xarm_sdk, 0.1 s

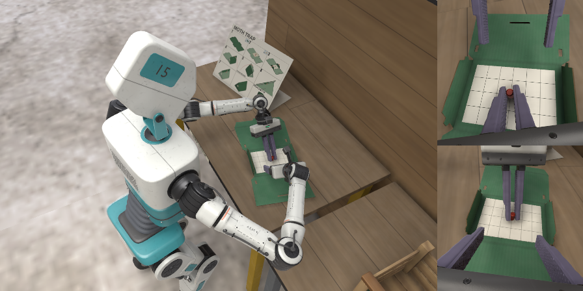R 504 -175 69, 34 60 -72, 88 -48 1, 100. L 548 -100 20, -14 -55 -82, -97 25 -1, 13. Base. Camera -267 -747 1284, 40 51 -76, 78 -63 -1
right.set_servo_cartesian([504.5, -174.7, 68.5, 179.5, -43.6, 61.6])
right.set_gripper_position(664)
left.set_servo_cartesian([548.2, -99.6, 20.1, -179.4, -34.7, -105.1])
left.set_gripper_position(86)
base.move(0.0, 0.0, 0.0)

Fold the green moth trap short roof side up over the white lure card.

right.set_servo_cartesian([490.7, -202.5, 58.5, 179.8, -35.2, 61.4])
left.set_servo_cartesian([547.7, -98.3, 6.5, -179.9, -33.8, -104.6])
left.set_gripper_position(56)
